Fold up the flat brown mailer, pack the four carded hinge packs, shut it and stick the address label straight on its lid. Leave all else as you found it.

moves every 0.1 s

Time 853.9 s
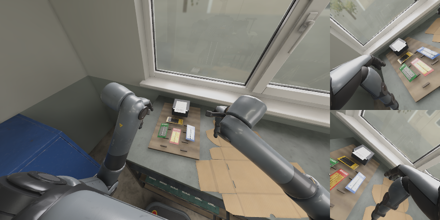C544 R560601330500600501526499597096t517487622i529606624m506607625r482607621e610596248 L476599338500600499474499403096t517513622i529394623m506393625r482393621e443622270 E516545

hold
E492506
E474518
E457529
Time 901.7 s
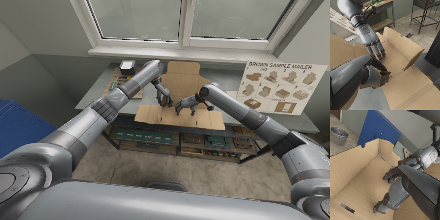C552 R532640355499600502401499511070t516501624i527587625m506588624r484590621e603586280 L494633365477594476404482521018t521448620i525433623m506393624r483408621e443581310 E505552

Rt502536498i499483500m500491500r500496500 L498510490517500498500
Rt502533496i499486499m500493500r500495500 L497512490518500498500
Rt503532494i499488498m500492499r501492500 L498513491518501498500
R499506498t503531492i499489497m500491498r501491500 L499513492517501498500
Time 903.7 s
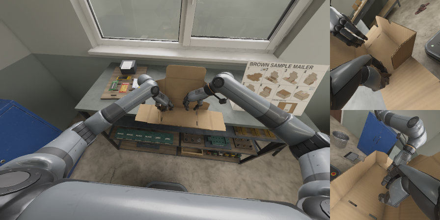C552 R540622351498600502401498511024t517527623i525567625m506567625r486567621e611579275 L494639361484597517402481512023t520453620i525439622m506389620r483408621e421596293 E505552

R536480496500504500500 L497517493t501488494m500505504
R550484499499505500500 Lt501488494
R557487500499505499500 Lt501488494
R559488501499505499500 Lm500506504
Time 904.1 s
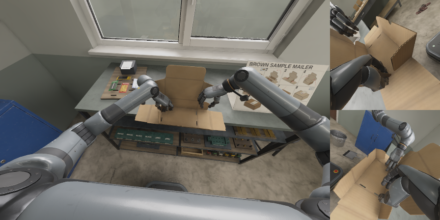C552 R558615350498600502402498517024t517526623i525567625m506567625r486567621e619573267 L494639360485597517402483511022t518453620i525439622m506391622r483408621e421596292 E505552

R558489502499505499500
R554494508499505497500e508486492 Lm500506504
R546502520498505495500e499491508
R537510531498504494500
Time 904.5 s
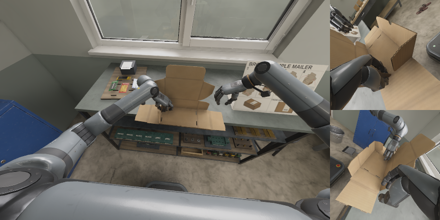C552 R583613356503600501403503525024t517526623i525567625m506567625r486567621e622568265 L494639361485597517402483511021t518453620i525439622m506393623r483408621e421597292 E505552

R527519536497503491500
R521527526496503487500
R518535501495504481500
R514534485495504481500
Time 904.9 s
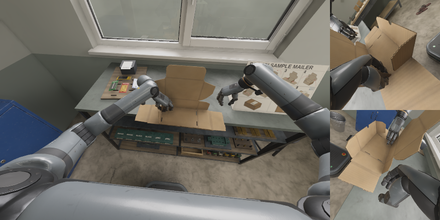C552 R592623362520598495407521529024t517526623i525567625m506567625r486567621e617570273 L495639360486598517402484512021t518453620i525439622m506392623r483408621e421596292 E505552

R507520487497502489500
hold
hold
hold
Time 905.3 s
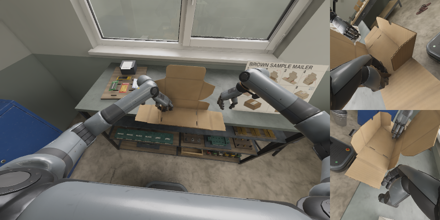C552 R594628358529595492410530530024t517526623i525567625m506567625r486567621e618570271 L494639360486597517402484511021t518453620i525439622m506392623r483408621e421597292 E505552

hold
hold
R500502503
hold
hold
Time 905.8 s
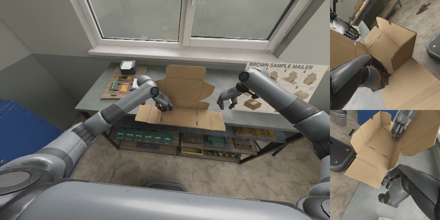C552 R594628359529595492410530530024t517526623i525567625m506567625r486567621e617571272 L494639360486597517402484511021t518453620i525439622m506392623r483408621e421597292 E505552

hold
Rt500502500i499494500m500493501r499509500
Ri499487496m500488494r499513502
Ri499487496m500488494r499513502
Ri499487496m500488494r499513501
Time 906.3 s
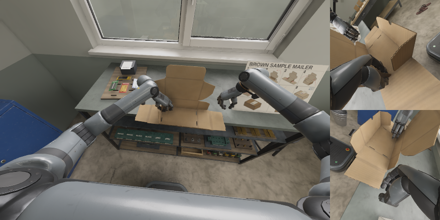C552 R594628359529595492410530530010t517528623i524555622m506555620r484580623e617571272 L494639360486597517402484511021t518453620i525439622m506392623r483408621e421597292 E505552

Ri499488494m500489493r499514500
Ri499488494m500489493r499514499
Ri499490494m500490492r499514499
Ri499493495m500490492r499514498
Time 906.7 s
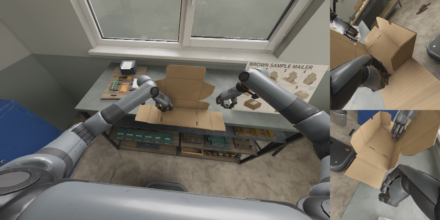C552 R594628359529595492410530530000t517528623i523541615m506542611r483597622e617571272 L494639360486597517402484511021t518453620i525439622m506392623r483408621e421597292 E505552

Ri500495495m500491491r499514497
Rm500492491r499514496
Ri500497496m500495492r499513495
Ri500497496m500497494r499513494
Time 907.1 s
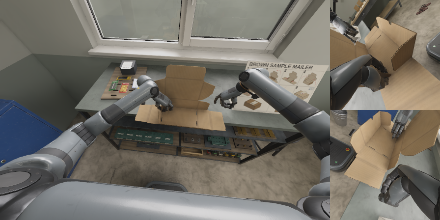C552 R594628359529595492410530530000t517528623i523538611m506534602r481613619e617571272 L494639360486597517402484511021t518453620i525439622m506392623r483408621e421597292 E505552

Ri500497496m500498495r499513494
R499501502t500501500i500497496m500499495r499513493e498506500
Ri500497496m500499495r499512492e495514500
Ri500497496m500499495r499512491e493519499
